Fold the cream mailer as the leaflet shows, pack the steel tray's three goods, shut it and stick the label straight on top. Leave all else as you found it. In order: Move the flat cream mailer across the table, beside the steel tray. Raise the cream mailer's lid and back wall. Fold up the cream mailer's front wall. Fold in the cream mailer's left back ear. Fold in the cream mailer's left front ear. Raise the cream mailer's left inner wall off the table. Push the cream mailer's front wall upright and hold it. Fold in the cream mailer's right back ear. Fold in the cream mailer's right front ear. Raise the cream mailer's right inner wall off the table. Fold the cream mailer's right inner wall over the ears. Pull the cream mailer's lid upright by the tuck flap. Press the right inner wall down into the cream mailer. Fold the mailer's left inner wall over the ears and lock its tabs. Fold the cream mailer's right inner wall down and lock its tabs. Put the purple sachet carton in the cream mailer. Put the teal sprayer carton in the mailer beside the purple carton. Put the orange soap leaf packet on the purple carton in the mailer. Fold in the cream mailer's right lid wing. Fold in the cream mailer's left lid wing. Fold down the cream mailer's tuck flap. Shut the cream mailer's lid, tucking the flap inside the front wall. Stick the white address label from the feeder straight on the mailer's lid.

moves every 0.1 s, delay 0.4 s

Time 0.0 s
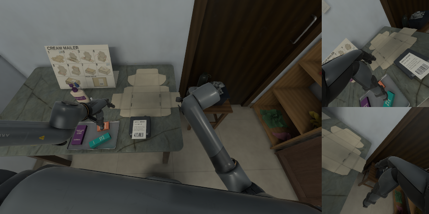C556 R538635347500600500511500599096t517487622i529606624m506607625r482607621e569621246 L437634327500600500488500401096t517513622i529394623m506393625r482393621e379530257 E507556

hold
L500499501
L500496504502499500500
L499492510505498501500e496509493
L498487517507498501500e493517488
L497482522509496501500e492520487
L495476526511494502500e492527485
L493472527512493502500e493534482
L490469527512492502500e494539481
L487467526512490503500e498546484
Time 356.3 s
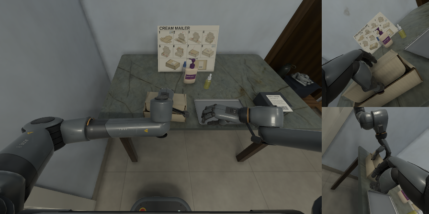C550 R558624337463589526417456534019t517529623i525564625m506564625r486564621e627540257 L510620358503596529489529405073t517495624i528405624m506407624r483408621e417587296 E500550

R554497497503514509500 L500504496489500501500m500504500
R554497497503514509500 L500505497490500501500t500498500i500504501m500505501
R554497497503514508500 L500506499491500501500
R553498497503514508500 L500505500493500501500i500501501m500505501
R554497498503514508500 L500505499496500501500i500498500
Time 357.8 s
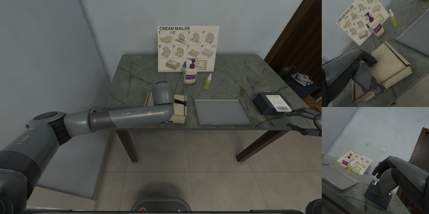C550 R648617334465560572490421561030t516524623i526570625m506570625r485571621e629540249 L510624355500600500488500401075t517499623i528409625m506408624r483407621e421584300 E500550

hold
L499511499i500497499m500502501
R499501502 Li500496499
hold
hold
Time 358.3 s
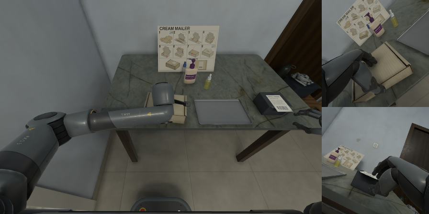C550 R663625342467557575498420560030t516524623i526570625m506570625r485571621e627559259 L510624355500600501488501401074t517499623i528409625m506408624r483407621e421585299 E500550

R500502502 Lm500502502
R500502503 Li500499500
R500502503
hold
Li500500501m500501503
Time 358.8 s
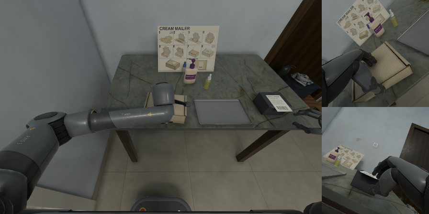C550 R663625342467557575498420560030t516524623i526570625m506570625r485571621e628559259 L510624355499600501488501401076t517499623i528407624m506408624r483407621e421585299 E500550

Li500501501
R499501504 L499509499t500496500i499505500m500505501r500503500
R496502511 L499504499t500494500i500504500r500504500
R493502518 L498496500t500494500i500504500r500504500
R491501520 L495484502t500494500i500505500m500505500r500504500
R491500519 L489474508498501500500t500495500m500505500r500504500e491485504
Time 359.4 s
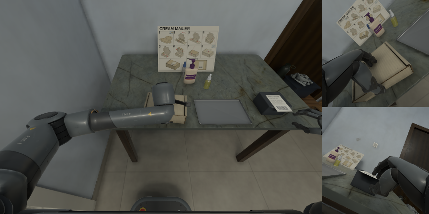C550 R663625342467557575499420560030t516524623i526570625m506570625r485571621e627559260 L510624355499600501488501401075t517499623i528407625m506408625r483407621e421584300 E500550

R492499516 L478477518499505500500t500495500i500504500m500505500r500505500
R494498513 L469485529499509500500t500495500i500505500m500505500r500505500
R495499511 L465490535499510500500t500496500i500505500m500505500r500505500
R495499509 L464489537499510500500t500496500i500505500m500505500r500505500
R497500505 L463489537499509500500t500496500i500505500m500505500r500505500
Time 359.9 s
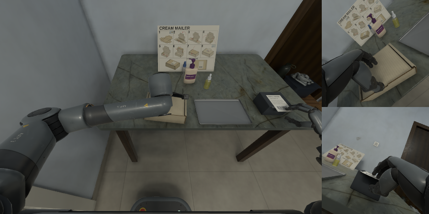C550 R659625351467557575499420560030t516524623i526570625m506570625r485571621e626560262 L506617357499600497486497401060t517491623i527414625m506414625r484414621e419581300 E500550

L463489536500509500500i500505500m500505500r500505500
L463489536500510500500t500497500i500505500m500505500r500505500
L467489533500509500500t500497500i500505500m500505500r500505500
R500500500 L481494519500505500500t500496500i500505500m500505500r500505500
L494498506t500496500i500505500m500505500r501506500
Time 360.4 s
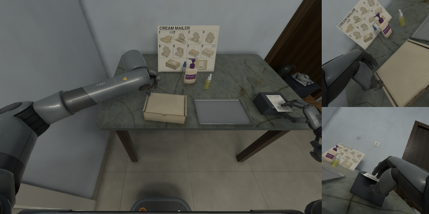C550 R657625356467557575499420560030t516524623i526570625m506570625r485571621e626560263 L486611376498600496469495405046t517484623i526422625m506422625r485422621e409573298 E500550

Lt500496500i500505500m500505500r501506500
Lt500496500i500505500m500505500r501506500
Lt500496500i500505500m500505500r501506500
Lt500496500i499505500m500505500r501506500
R500499499 Lt500496500i499505500m500506500r501506500
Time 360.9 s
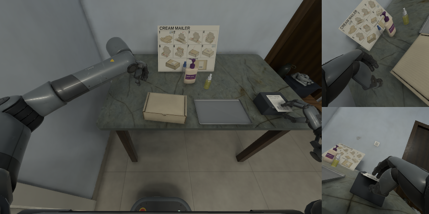C550 R657625356467557575499420560030t516524623i526570625m506570625r485571621e626560263 L475607387497600496459495409032t517479623i526430625m506431625r485431621e407568298 E500550

R500498498 L500501500t500496500i499506500m500506500r501506500
Lt500496500i499506500m500506500r501506500
Lt500495500i499506500m500506500r501506499
Lt500495500i499506500m500506500r501506499
Lt499495500i499506500m500506500
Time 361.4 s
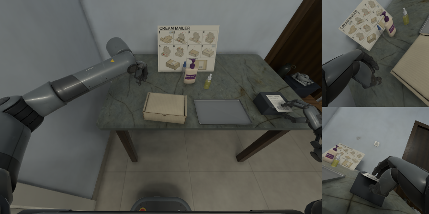C550 R657625355467557575499420560030t516524623i526570625m506570625r485571621e626560263 L475607387497600496459495409018t517473624i525438625m506439625r486440621e407568298 E500550

Lt499495500i500505499
Rt500504501i500495500m500495500r500495500 Lt500495500i500503499
R502500500 Lt500495500
R503500500t500505500i499494500m500495500r501494500 Lt500495500
Rt500506500i499494500m500495500r501494500 Lt500495500
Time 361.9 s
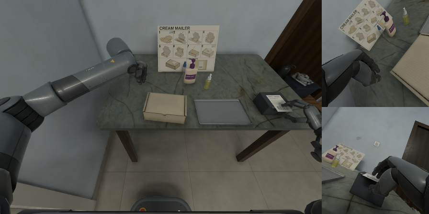C550 R657625355467557575499420560030t516524623i526570625m506570625r485571621e626560263 L475607387497600496459495409003t517467624i524446625m506447625r487448621e407568298 E500550

Rt500505500i499494500m500495500r500499500 Lt501493498i500503499m500502499
Rt500505500i499494500m500495500 Lt502481492i499511496m500506497
Rt500505500i499494500m500500499 Lt504474487i499516493m500508495
Rt500506500i499494500m500500499 Lt503483492i499512495m500505497
Rt500505500i499493500 Lt502492497i499507497m500502499
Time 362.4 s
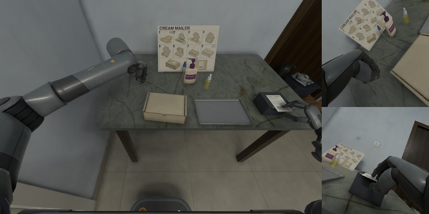C550 R658624355467557575499420560017t517530624i525562625m506564625r486565622e626560263 L475607387497600496459495409000t517460624i524448625m506449625r487448620e407568298 E500550

Rt500506500i500498499 Lt501501500i500502499m500499500
R500500500t500504499i500497498r500499500 Li500501500
Rt501507497i499493497m500498499r500498499 Lt500500499
R500499501t501507497i499490497
hold
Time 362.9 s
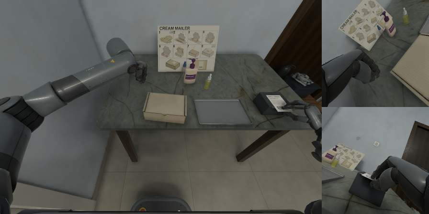C550 R658624355467557575499420560008t516536624i524556626m506563625r486565621e626560263 L475607387497600496459495409000t516458622i524449624m506450624r487448620e407568298 E500550

Lm500501500
Rt501506498 L500500500
Rt501507498i499491497m500499500 Lt501498500
R500501500t501508498i499490497
R500498498m500499500 Li500502499
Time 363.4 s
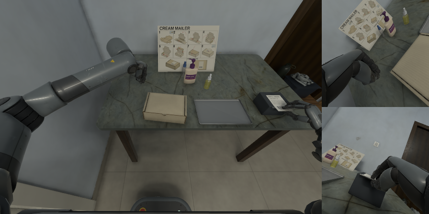C550 R658624355467557575499420560003t517539623i524555626m506562624r486563620e626560263 L475607387497600496459495409000t516460622i524449625m506449624r487448620e407568298 E500550

R500495497t501509497i499489496m500499500
R500494496t501509497i499488496e501490498 Lt501497499
R499490494i499487495m500498499e501485496
R500483491t502507498i499489496m500499500
R499479492t502506498i499492497
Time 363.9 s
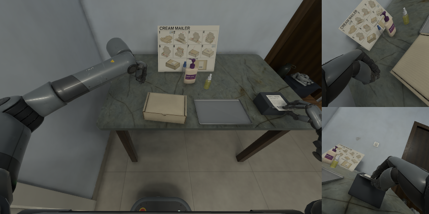C550 R658623355467557575499420560000t516541623i524555626m506560624r486563620e626558262 L475607387497600496459495409000t516460623i524449625m506450624r487448620e407568298 E500550

R497477495t502505499i500494498
R493477497t502505498
R488476499
R487478501
R492488501
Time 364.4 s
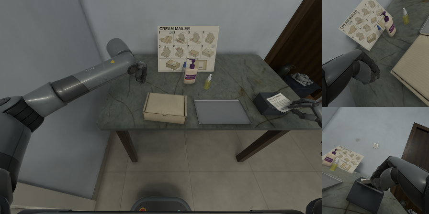C550 R657616352467557575499420560000t516542623i524551625m506560624r486563620e628551259 L475608387497600496459495409000t516460623i524449625m506450624r487448620e407569298 E500550

hold
hold
hold
hold
Ri500495498m500497500r500497500
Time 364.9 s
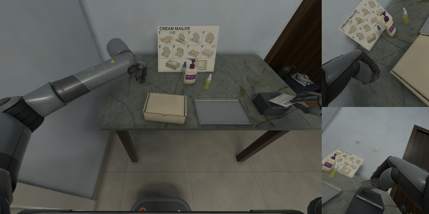C550 R653606351468557575499420560000t516541622i524551625m506560624r486563620e629541252 L475608387497600496459495409000t516460623i524449625m506450624r487448620e407569298 E500550

Rt503506499m500496499
hold
Rr500497500
Rt502506498m500498499
Rr500497500
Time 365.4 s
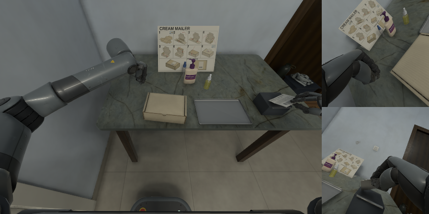C550 R653606351467557575499420560000t516541623i524551625m506559624r486562620e629541252 L475608387497600496459495409000t516460623i524449625m506450624r487448620e407569298 E500550

hold
hold
hold
R496486499
R489475498
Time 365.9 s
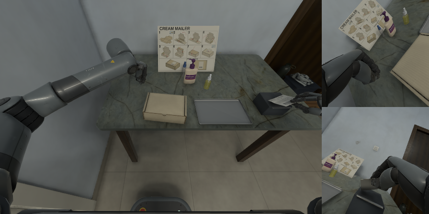C550 R653606351467557575499420560000t516541623i524551625m506558624r486558620e628541252 L475608387497600496459495409000t516460623i524449625m506450624r487448620e407569298 E500550

R474478499502501501500
R459487502503503503500
R449494505503504504500
R444497506504503505500
R441499505504503505500
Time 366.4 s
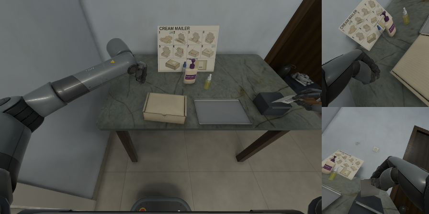C550 R649600351468557576499420560000t516541623i524551625m506558624r487557620e628537248 L475608387497600496459495409000t516460623i524449625m506450624r487448620e407569298 E500550

R441499504504504505500
R442498505504504505500
R441498506503503505500
R441499505503503505500
R442499505504504504500
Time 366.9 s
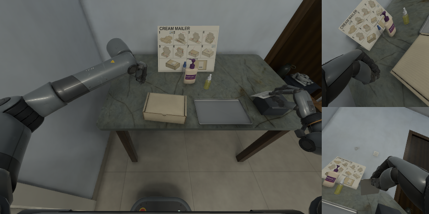C550 R620598353469549582511417554000t516541623i524551625m506558624r487557620e627531242 L475608387497600496459495409000t516460623i524449625m506450624r487448620e407569298 E500550

R443498505504504504500
R444499505504504505500e497514536
R445501505503504505500e494517541
R446502505503503504500
R448505503503503504500
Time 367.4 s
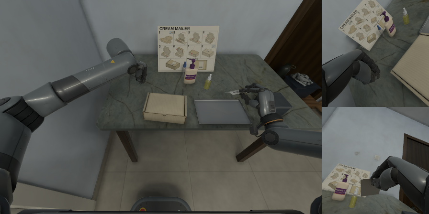C550 R588597356472540587523415547000t516541623i524551625m506558624r487557620e628535249 L475608387497600496459495409000t516460623i524449625m506450624r487448620e407569298 E500550

R449506503503503503500
R450507503503503503500e478528544
R451507503503503504500e473531541
R451507503502503503500e472532535
R451508503502503503500e468532532 Le499497501
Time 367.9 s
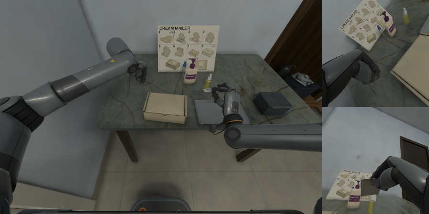C550 R558598358475533591533414540000t516541623i524551625m506558624r487557620e624545270 L475607387497600496459495409000t516460623i524449625m506450624r487448620e407568298 E500550

R452507503503502503500
R453507503503502503500e467539517
R460509502502502503500e473544505
R470511501501502502500e478536500
R479515500
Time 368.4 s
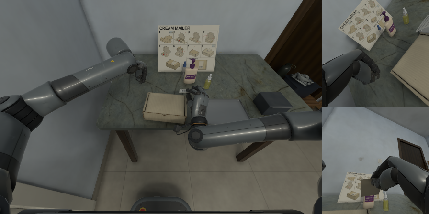C550 R531602360479527594540415533000t516541623i524551625m506558624r487557620e608563291 L475607387497600496459495409000t516460623i524449625m506450624r487448620e407568298 E500550

R486517500
R493512500
hold
hold
hold
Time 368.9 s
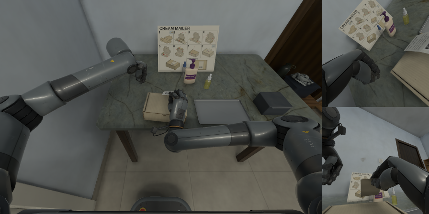C550 R513610361481524595544416530000t516541623i524551625m506558624r487557620e592583296 L475607387497600496459495409000t516460623i524449625m506450624r487448620e407568298 E500550

hold
hold
R503501498501497504500
R506501496501495507500
R506502495501495506500
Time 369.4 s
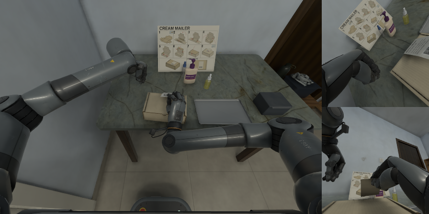C550 R512610361481524595544416530000t516541623i524551625m506558624r487557620e592584296 L475607387497600496459495409000t516460623i524449625m506450624r487448620e407568298 E500550

R504504495501495505500
R502507496
R501508497
R500509495
R499509494
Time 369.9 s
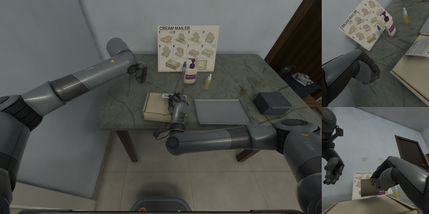C550 R514611359472521594549419532000t516541623i524551625m506558624r487557620e594584294 L475607387497600496459495409000t516460623i524449625m506450624r487448620e407568298 E500550

R499510494e496504500
R500510494e497504500
R500509495e497505499
R500509496
R500505497
